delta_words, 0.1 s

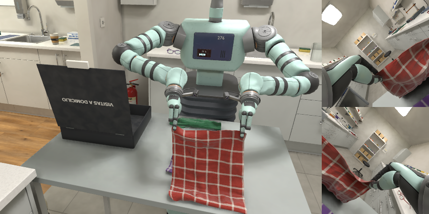R 49 408 704, -2 88 -47, -19 -47 -86, 0, tips 12 35 105, 14 47 106, 6 37 54. L 260 407 659, -17 88 -44, 18 47 86, 0, tips 13 -33 105, 14 -45 106, 6 -37 54. Base. Camera 598, 0 43 90, 100 -1 0

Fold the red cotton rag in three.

R right 1 down 1 away 6 tipaway 0 open 1t502510497i502488496m500500500 L right 1 down 1 away 5 tipaway 0t500491497i501510496m500500501 B500500500
